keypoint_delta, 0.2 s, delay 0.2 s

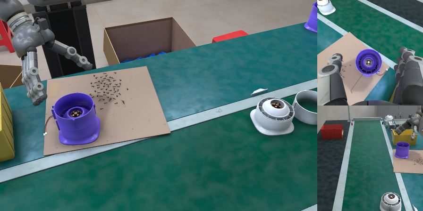R -274 532 691, 56 72 -41, -58 -1 -81, 152, tips 0 -93 175, 30 89 178, 0 90 178, -30 89 178. Camera 739, 0 68 74, 100 0 0

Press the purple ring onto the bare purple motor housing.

R498486500501498502502500501t500500501i500501500m500500500r500501500
